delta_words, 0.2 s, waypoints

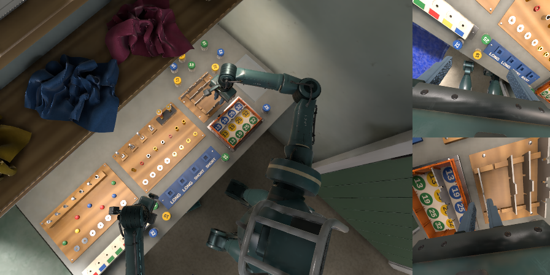R 53 1144 441, -13 98 -13, -71 0 70, 22. L -213 1007 -47, 0 100 0, 38 0 93, 110. Base. Camera 1239, 0 97 23, 100 0 0

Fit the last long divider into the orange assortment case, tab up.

R left 40 down 1 away 44 tipaway 0 L right 0 B500500500
